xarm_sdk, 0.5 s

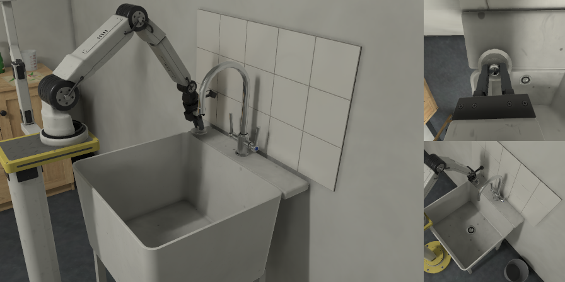R 650 65 354, 34 4 -94, 12 -99 0, 19. Camera -212 -1143 1004, 55 71 -43, 80 -60 3
arm.set_servo_cartesian([650.2, 65.1, 353.6, -179.9, -20.0, 6.8])
arm.set_gripper_position(243)

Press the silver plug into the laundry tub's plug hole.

arm.set_servo_cartesian([556.5, -2.8, 339.6, -179.8, -20.1, -0.7])
arm.set_gripper_position(0)
